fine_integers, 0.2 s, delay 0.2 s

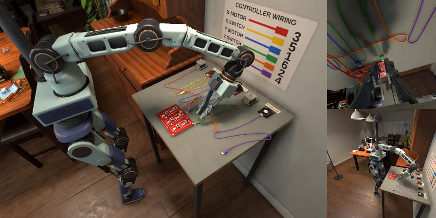R 515 -248 875, -57 -2 -82, 3 -100 0, 18. Base. Camera 227 -716 1507, 16 66 -73, 92 -36 -12
51511,-24825,87482,29901,501,-9430,1796,0,0,0

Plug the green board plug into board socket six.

51337,-24935,87073,29906,504,-9399,1800,3,-13,1
